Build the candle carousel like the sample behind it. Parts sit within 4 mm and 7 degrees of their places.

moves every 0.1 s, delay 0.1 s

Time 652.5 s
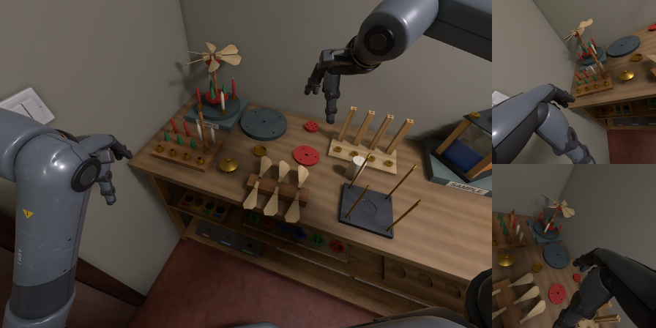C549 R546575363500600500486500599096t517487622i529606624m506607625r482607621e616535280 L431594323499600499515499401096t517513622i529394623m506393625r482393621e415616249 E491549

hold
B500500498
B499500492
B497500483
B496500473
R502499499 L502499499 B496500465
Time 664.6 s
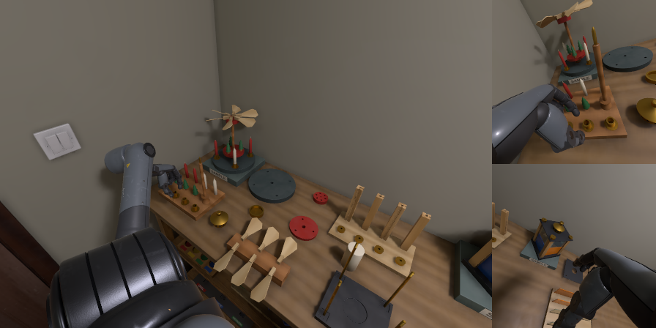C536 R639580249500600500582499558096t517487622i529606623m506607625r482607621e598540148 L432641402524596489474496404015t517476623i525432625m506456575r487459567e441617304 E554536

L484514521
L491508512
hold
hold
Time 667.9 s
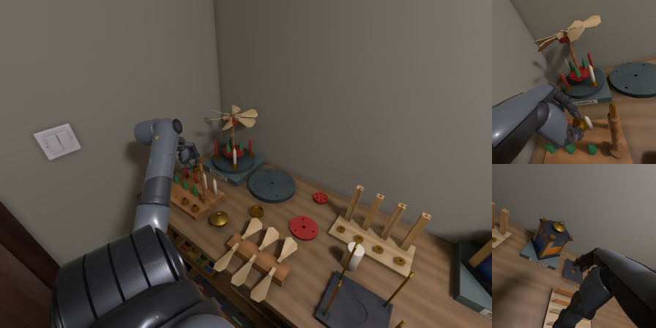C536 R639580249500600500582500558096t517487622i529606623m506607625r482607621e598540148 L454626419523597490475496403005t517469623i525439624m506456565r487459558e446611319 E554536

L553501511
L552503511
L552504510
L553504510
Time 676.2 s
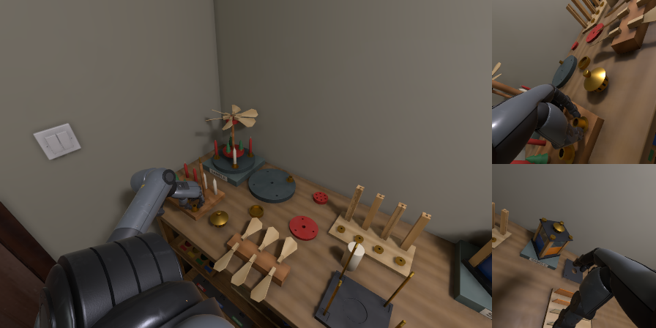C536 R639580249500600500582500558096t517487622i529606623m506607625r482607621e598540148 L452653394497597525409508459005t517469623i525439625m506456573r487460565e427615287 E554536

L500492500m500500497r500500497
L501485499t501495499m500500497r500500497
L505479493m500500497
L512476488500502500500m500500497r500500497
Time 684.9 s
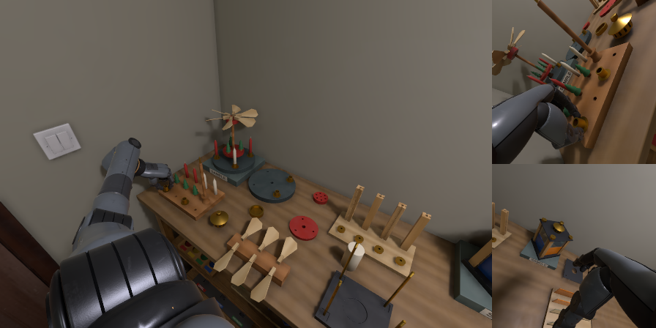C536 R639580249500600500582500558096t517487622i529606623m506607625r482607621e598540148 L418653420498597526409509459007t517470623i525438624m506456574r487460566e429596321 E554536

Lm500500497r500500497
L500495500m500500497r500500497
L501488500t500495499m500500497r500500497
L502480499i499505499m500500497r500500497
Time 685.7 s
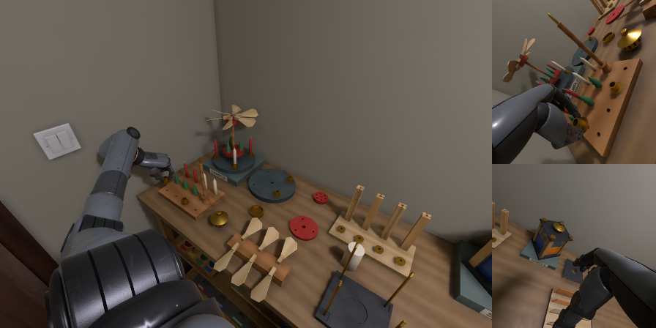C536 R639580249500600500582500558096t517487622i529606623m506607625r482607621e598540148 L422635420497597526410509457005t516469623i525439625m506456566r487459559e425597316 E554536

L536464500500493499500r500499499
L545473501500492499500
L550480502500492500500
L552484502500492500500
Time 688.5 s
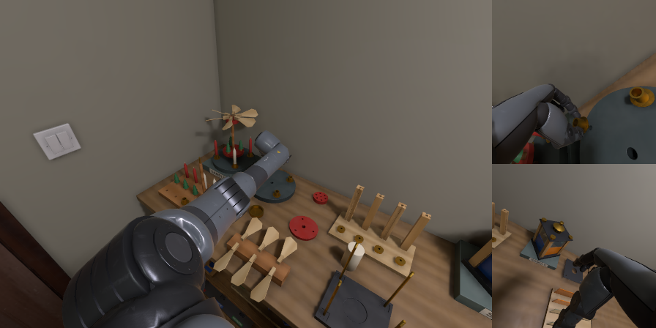C536 R639580249500600500582500558096t517487622i529606623m506607625r482607621e598540148 L525648452481596519457509410005t517469624i525439624m506456565r487458558e489592340 E554536

hold
L500502500
L501503499499500501500
L501502499
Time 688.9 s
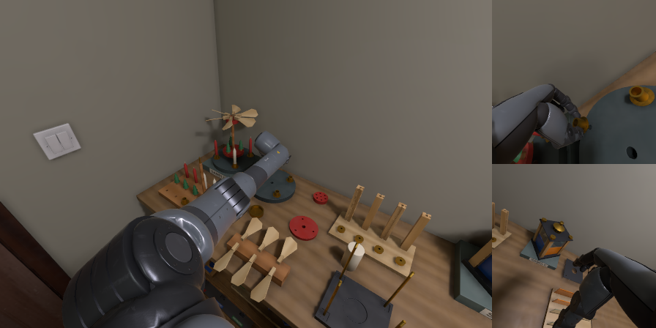C536 R639580249500600500582500558096t517487622i529606623m506607625r482607621e598540148 L525649451481596518457508410005t517469624i525439624m506456565r487458558e490592340 E554536

L500502500
L500504500
L500505500
hold
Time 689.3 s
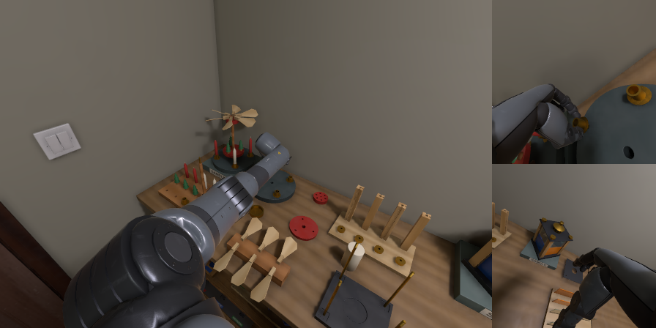C536 R639580249500600500582500558096t517487622i529606623m506607625r482607621e598540148 L525650451480596518457508410005t517469624i525439624m506456565r487458558e491591340 E554536

hold
hold
hold
L500504500499500500500
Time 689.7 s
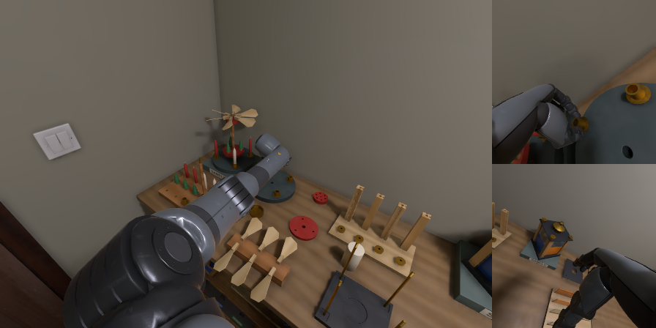C536 R639580249500600500582500558096t517487622i529606623m506607625r482607621e598540148 L525650451480596518457508410005t517469624i525439624m506456565r487458558e491591340 E554536

L500507500498500499500
L500505500498500499500
hold
hold
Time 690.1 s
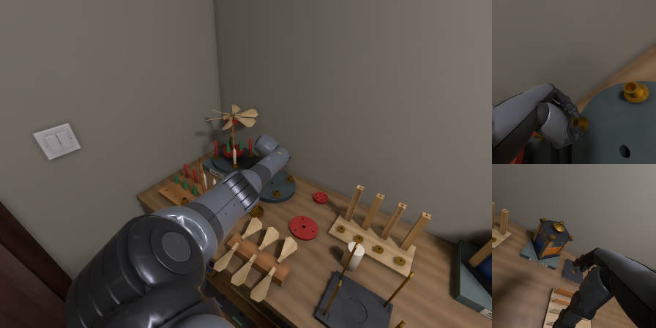C536 R639580249500600500582500558096t517487622i529606623m506607625r482607621e598540148 L525653451481597516457506410005t517469624i525439624m506456565r487458558e494588340 E554536

hold
Lt501497499i500503499
L500500500500499500500t500501500i500501500
Li500499500
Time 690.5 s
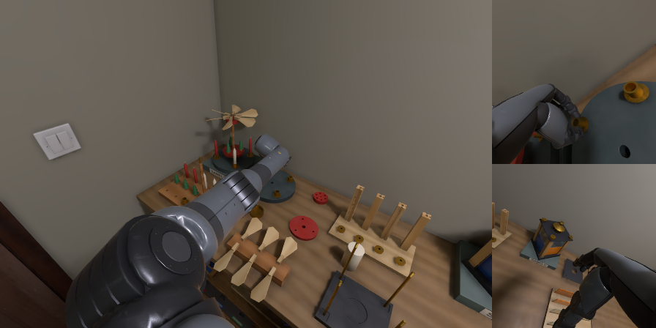C536 R639580249500600500582500558096t517487622i529606623m506607625r482607621e598540148 L525653451481597515457506410006t517470624i525439625m506456565r487458558e495588340 E554536

L500498500500501500500t500502500i500498500
L500492499t500502500i500498500
L500485497t500503500i500497500
L498483488t500505500i500495500m500500504r500501503
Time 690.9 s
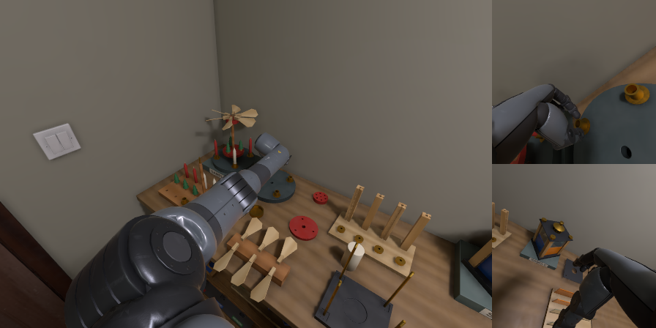C536 R639580249500600500582500558096t517487622i529606623m506607625r482607621e598540148 L525649451481597516457506410009t517472624i525436625m506456565r487458558e491591340 E554536

L496482478m500500506r500501505e468532486
L493480467499502499500m500500506r500501506e465534481
L490476459498504499500m500500505r500501505
L482475458497506499500i500499500m500500504r500500504
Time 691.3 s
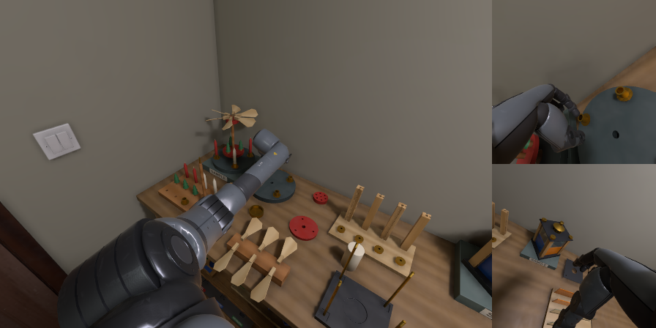C536 R639580249500600500582500558096t517487622i529606623m506607625r482607621e598540148 L523640438483597516454506411015t517476624i525432625m506456572r487460564e475605332 E554536

L471475464497507498500r500500502
L461477472497507498500r500500501
L454479479496507498500
L450481485496508498500
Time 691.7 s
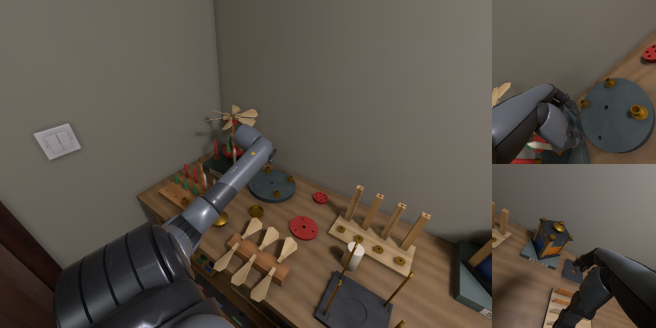C536 R639580249500600500582500558096t517487622i529606623m506607625r482607621e598540148 L507630425487598514446505416016t517476624i525431625m506456574r487460566e457610325 E554536

L448482490496508497500
L446483493496508497500
L446484495497507498500
L446485496497507498500
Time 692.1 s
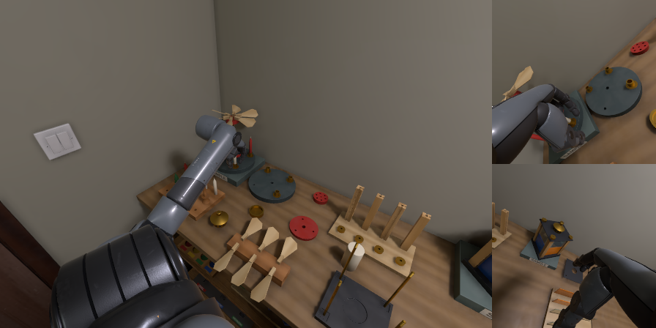C536 R639580249500600500582500558096t517487622i529606623m506607625r482607621e598540148 L487623422492599511437503422016t517476624i525431625m506456575r487460566e446608322 E554536

L446487496497507498500
L446491494497507498500
L446497492497507498500
L449506489497507498500
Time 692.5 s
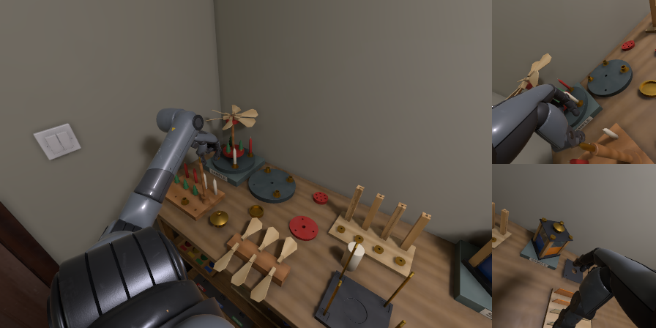C536 R639580249500600500582500558096t517487622i529606623m506607625r482607621e598540148 L460619419497600507429503430016t517476624i525431625m506456575r487460566e434603319 E554536

L454516486497507498500
L462528483497507498500
L471537481497507498500
L480543481498505499500
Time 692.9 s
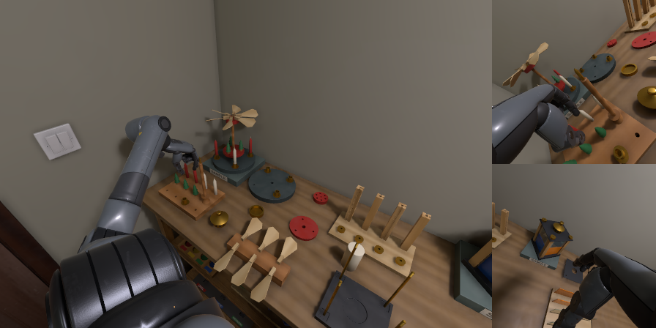C536 R639580249500600500582500558096t517487622i529606623m506607625r482607621e598540148 L445627413501600504422503437016t517476624i525431625m506456575r487460566e430603315 E554536

L488546482498504499500
L494540484
L497529488499501500500
L499517493500501500500
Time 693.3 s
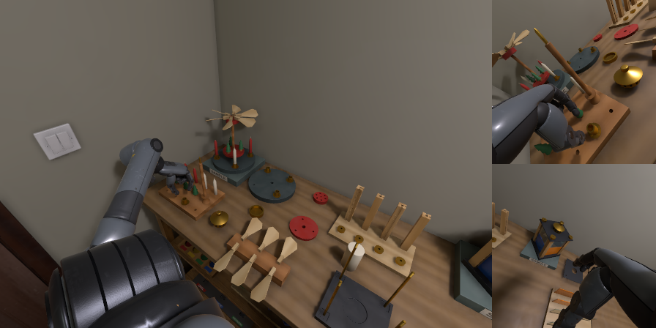C536 R639580249500600500582500558096t517487622i529606623m506607625r482607621e598540148 L440646404503600501419503442016t517476624i525431625m506456575r487460566e429609306 E554536

hold
hold
L500499500
hold
L501503498
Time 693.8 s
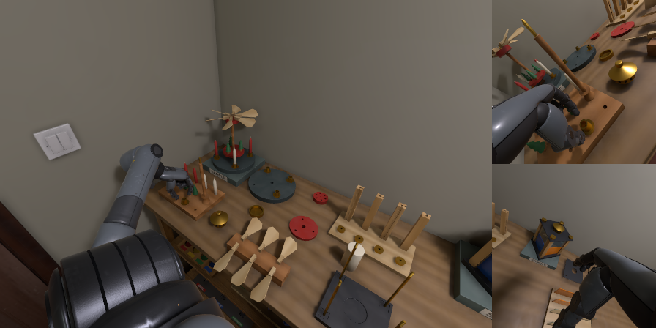C536 R639580249500600500582500558096t517487622i529606623m506607625r482607621e598540148 L440648404503600501419503442016t517476624i525431625m506456575r487460566e429609305 E554536

L503507497
L502511497
L501512498
L500508499
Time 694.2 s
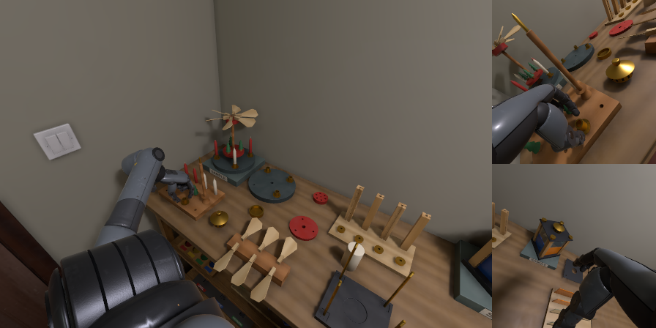C536 R639580249500600500582500558096t517487622i529606623m506607625r482607621e598540148 L441652403503600501419503442016t517476624i525431625m506456575r487460566e430611304 E554536

L500503500500500501500
hold
hold
Lt500499500
Lt500493500i499506500
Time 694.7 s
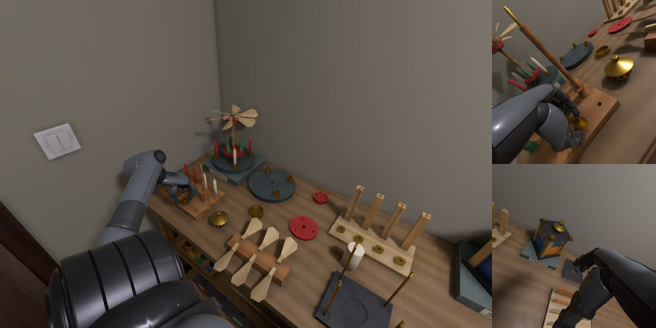C536 R639580249500600500582500558096t517487622i529606623m506607625r482607621e598540148 L441653403502600501419502442016t517476624i525431625m506456575r487460566e430611304 E554536

Lt500489500i499511500
Lt501496499i500503499
Lt501493498i500506498m500500497r500500497
hold
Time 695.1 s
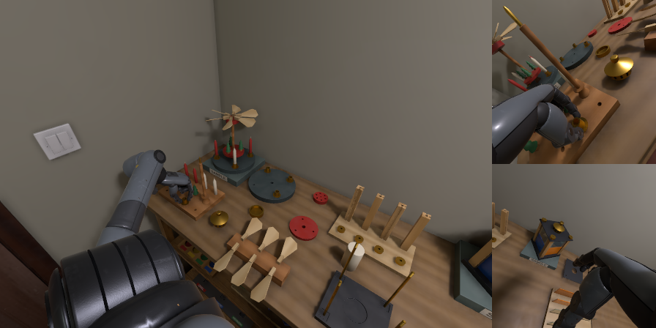C536 R639580249500600500582500558096t517487622i529606623m506607625r482607621e598540148 L441653403502600501419502442006t517469623i525437624m506456574r487460566e430611304 E554536

Lt500493499i499506499m500500497r500500497
L500495500m500500497r500500497
L500488500m500500497r500500497
L504480503m500500497r500500497
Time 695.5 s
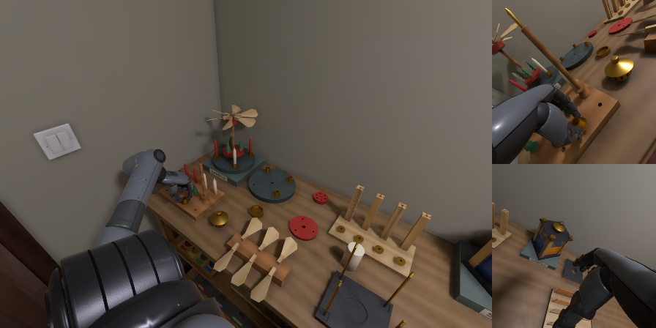C536 R639580249500600500582500558096t517487622i529606623m506607625r482607621e598540148 L441651403502600501419502442005t516468623i525438625m506456570r487460562e430610304 E554536

L509476506t502495499m500500497r500500497
L516469511500502500500
L521463515500504500500m500500497r500499498
L524460517500505500500
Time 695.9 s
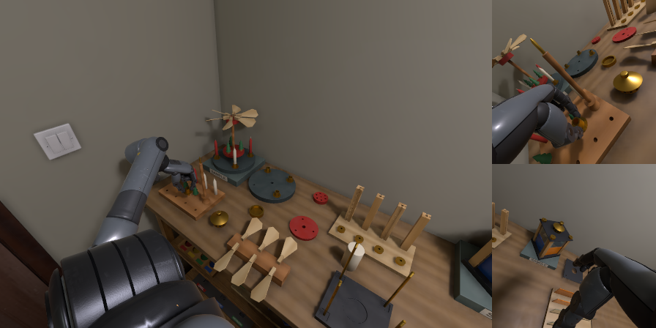C536 R639580249500600500582499558096t517487622i529606623m506607625r482607621e598540148 L447638407502600501417502444005t516468623i525438625m506456567r487460559e430607310 E554536

L525460518500506500500
L528463518500506500500
L533467517500506500500
L539477515500506499500
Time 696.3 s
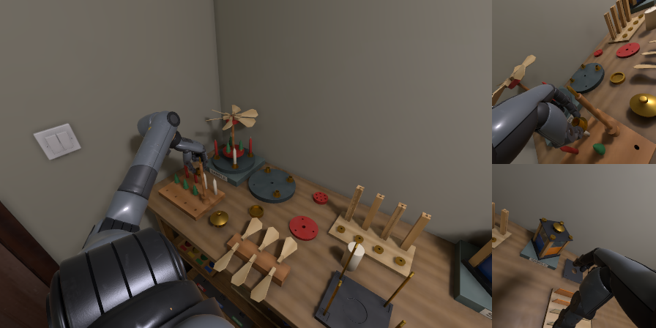C536 R639580249500600500582499558096t517487622i529606623m506607625r482607621e598540148 L460622415502600501412502452005t517468623i525438625m506456565r487459558e433599322 E554536

L545488514500506499500
L546503510500506500500
L545516506501506500500
L543525505501506500500
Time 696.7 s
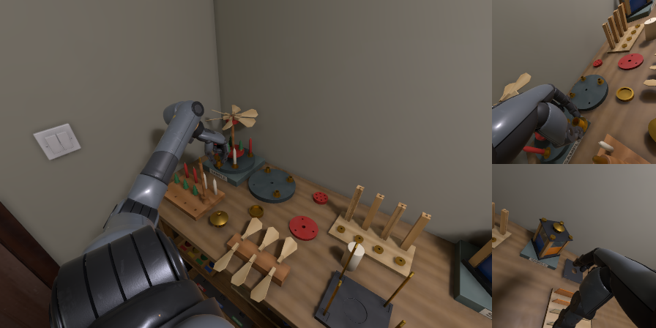C536 R639580249500600500582500558096t517487622i529606623m506607625r482607621e598540148 L479622420502600500408502460005t517468623i525438625m506456565r487459558e441598329 E554536

L542528506501506500500
L539530508500505500500
L537532511500505500500
L535531514501505499500
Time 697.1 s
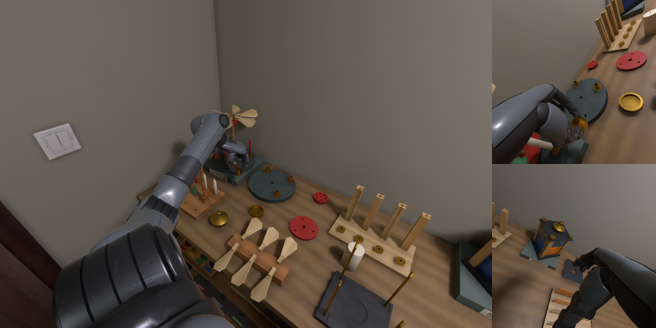C536 R639580249500600500582499558096t517487622i529606623m506607625r482607621e598540148 L497635423501600500405501468005t517468623i525438625m506456565r487459558e452598334 E554536

L531531515501504499500
L524526513501503500500
L517519510
L509510506
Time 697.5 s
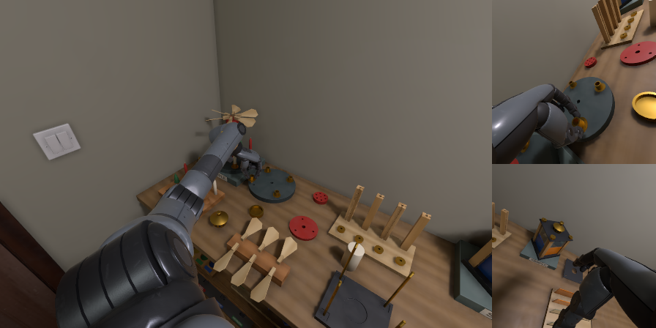C536 R639580249500600500582500558096t517487622i529606623m506607625r482607621e598540148 L507646428502600500404502473005t517468623i525438625m506456565r487459558e463596338 E554536

hold
hold
hold
L499502500
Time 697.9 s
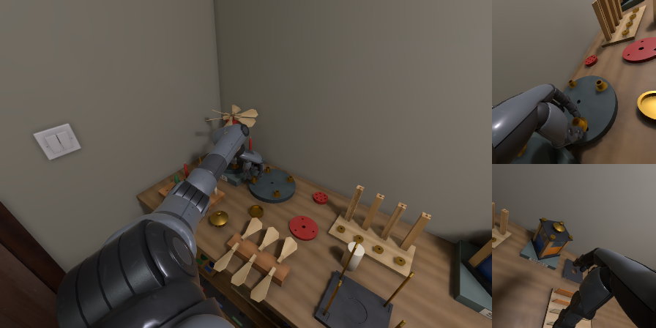C536 R639580249500600500582499558096t517487622i529606623m506607625r482607621e598540148 L509648429502600501404502473005t517468623i525438625m506456565r487459558e466595339 E554536

L499504500
L499504500
L499503500
L500504500
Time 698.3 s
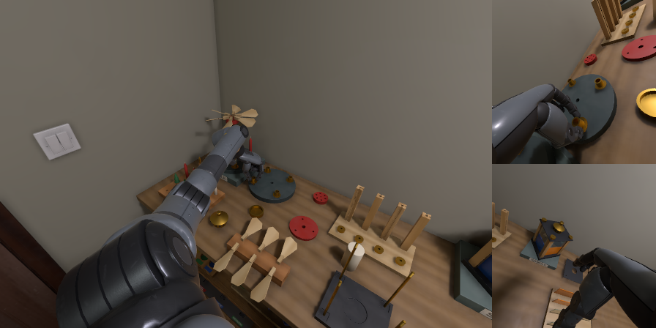C536 R639580249500600500582500558096t517487622i529606623m506607625r482607621e598540148 L508649429502600501404502473005t517468623i525438625m506456565r487459558e466595339 E554536

L500505500
L500506500
L500507500
L500505500
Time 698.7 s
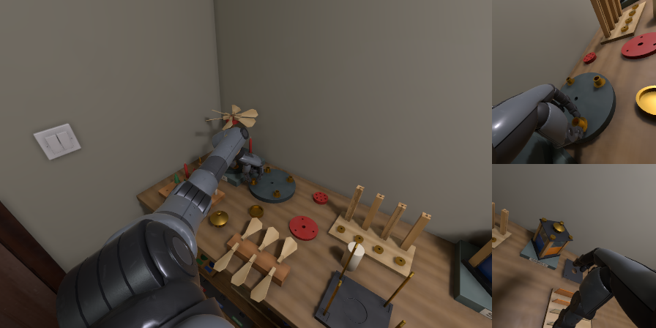C536 R639580249500600500582500558096t517487622i529606623m506607625r482607621e598540148 L508652429502600501404502473005t517468623i525438625m506456565r487459558e467595339 E554536

L500503500
hold
hold
L500500500
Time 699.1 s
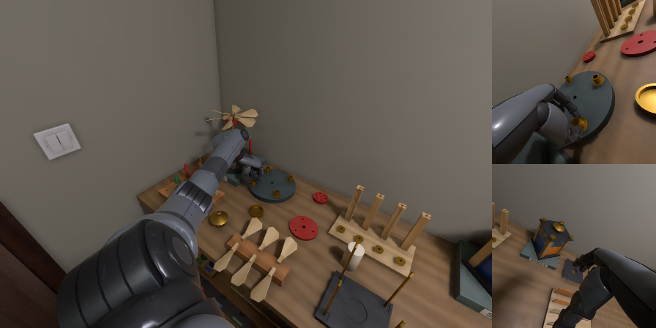C536 R639580249500600500582500558096t517487622i529606623m506607625r482607621e598540148 L508653429502600501404502473005t517468623i525438625m506456565r487459558e468595339 E554536

hold
Lt501496499i500504499r500499500
Lt500499500i500502500
L500500500500499500500t500501500i500499500r500501500
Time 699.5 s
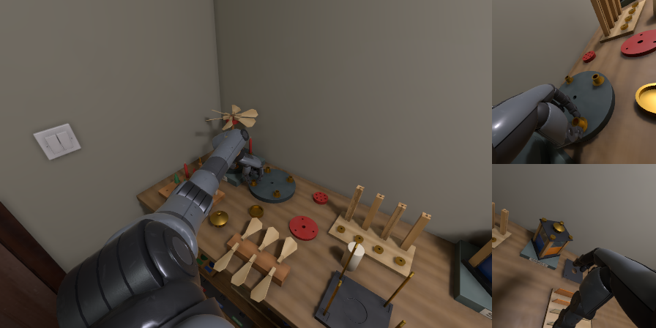C536 R639580249500600500582500558096t517487622i529606623m506607625r482607621e598540148 L508653429502600501404502473005t517468623i525437625m506456565r487458558e468595340 E554536

Lt500502500i500499500r500501500
L500499499500501500500t500502500i500498500
L500493499t500502500i500497500
L499485499t500502500
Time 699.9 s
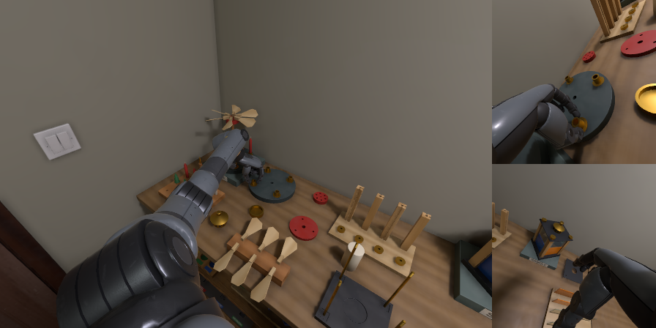C536 R639580249500600500582500558096t517487622i529606623m506607625r482607621e598540148 L508652429502600501404502473008t516470624i525435625m506456565r487459558e467595339 E554536

L494479496t500503500i500499500m500500504r500500504
L488475492500499500500m500500506r500501506
L482468487499497500500m500501507
L478462483499496499500m500500506r500500505
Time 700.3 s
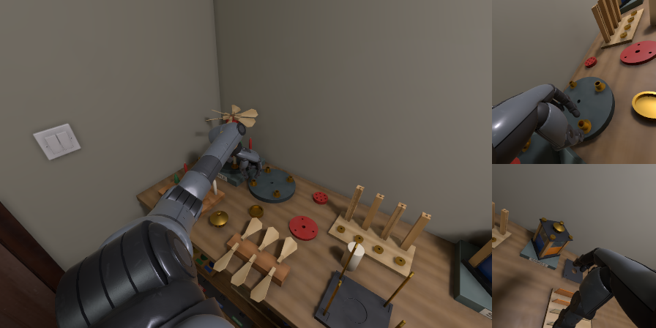C536 R639580249500600500582500558096t517487622i529606623m506607625r482607621e598540148 L504641426501600501404502471011t516473624i525434625m506457571r487460563e459597336 E554536

L476460482499496499500
L475460482499496500500e475504487
L474460482499495500500r500500501e478503488
L473461483499495499500m500500501
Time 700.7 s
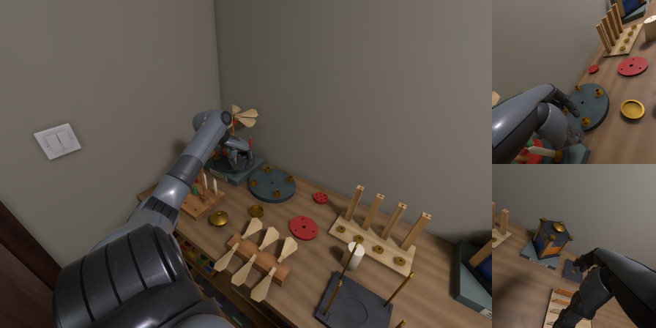C536 R639580249500600500582500558096t517487622i529606623m506607625r482607621e598540148 L493623419502600501407502464012t516473624i525434625m506456574r487460566e447599330 E554536

L470462484499495499500
L468463486499495500500
L464466488499495500500
L461470490499495499500
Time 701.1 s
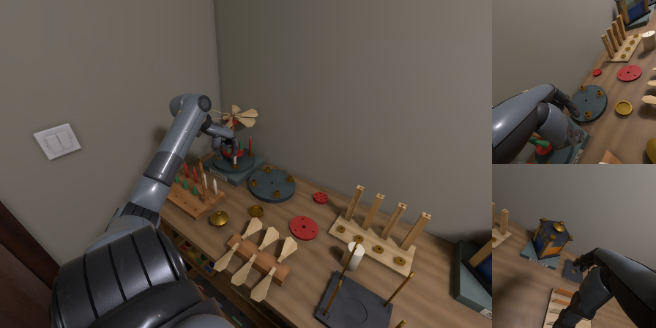C536 R639580249500600500582500558096t517487622i529606623m506607625r482607621e598540148 L479607412503600501410503457012t516473624i525434625m506456575r487460566e438598327 E554536

L460477490499496499500
L461484489499497500500
L468494489500498500500
L478501491500499500500
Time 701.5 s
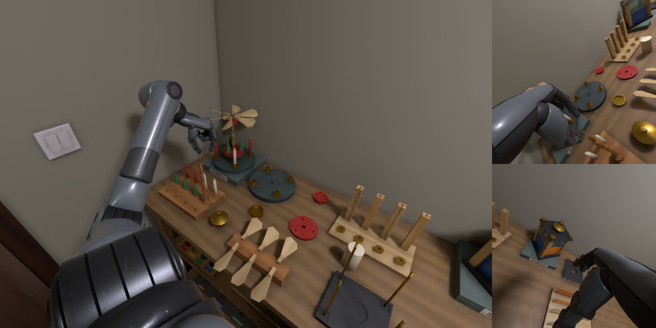C536 R639580249500600500582500558096t517487622i529606623m506607625r482607621e598540148 L464600408504600501412504453012t516473624i525434625m506456575r487460566e433597324 E554536

L490503494
L498501498
hold
hold
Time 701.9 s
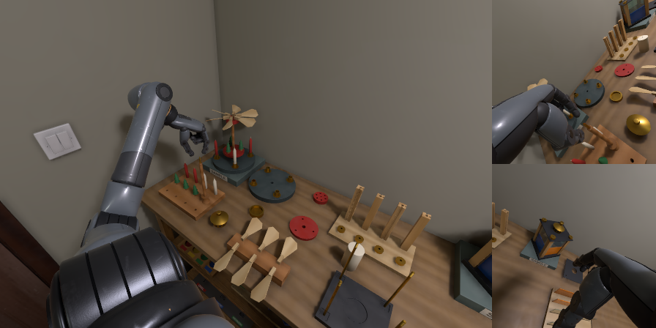C536 R639580249500600500582500558096t517487622i529606623m506607625r482607621e598540148 L460600406504600501412504452012t516473624i525434625m506456575r487460566e431598321 E554536

hold
hold
L501507498
L502515497500500501500
L502520497
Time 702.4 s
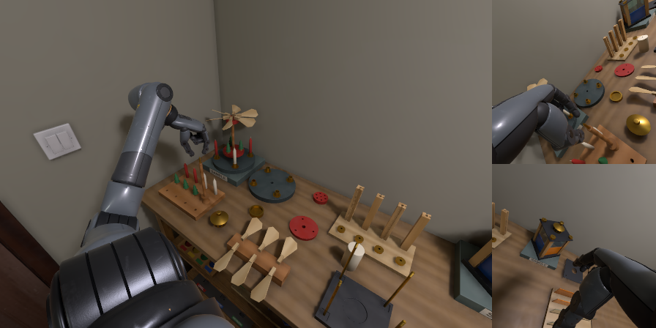C536 R639580249500600500582500558096t517487622i529606623m506607625r482607621e598540148 L460603406504600501412503452012t516473624i525434625m506456575r487460566e431600320 E554536

L501522499
L500521500
L500517500499500500500
L500509499
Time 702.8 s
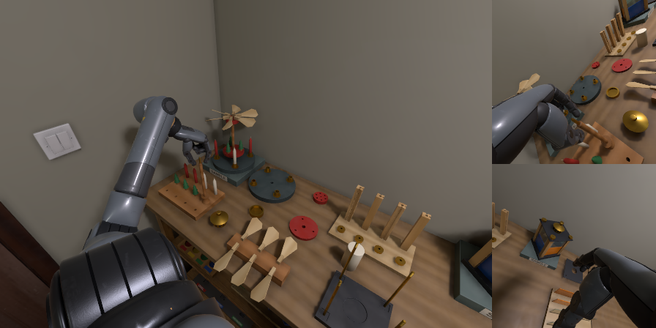C536 R639580249500600500582500558096t517487622i529606623m506607625r482607621e598540148 L461612405503600500412503452012t516473624i525434625m506456575r487460566e432603317 E554536

hold
L500500500
hold
Lt501497500i500503500
Lt500495500i499505500
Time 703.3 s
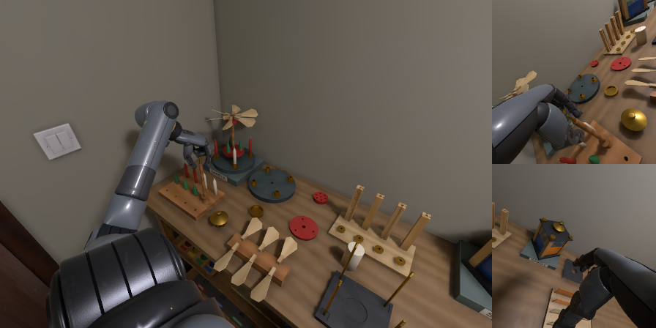C536 R639580249500600500582500558096t517487622i529606623m506607625r482607621e598540148 L461613405503600500412502452011t516473624i525435625m506456575r487460566e432603317 E554536

Li499505500
Lt500495500i499506500
Lt500496500i499506500
Lt500496500i499506500
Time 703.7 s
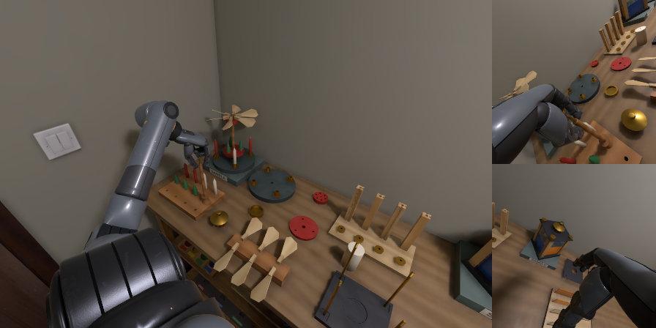C536 R639580249500600500582500558096t517487622i529606623m506607625r482607621e598540148 L461613405503600500412502452002t517467624i525441625m506456575r487460566e432603317 E554536

Lt500498500i500503500
Lt501496499i500505498m500500499
Lt501492497i499508496m500500497r500500497
L500500500
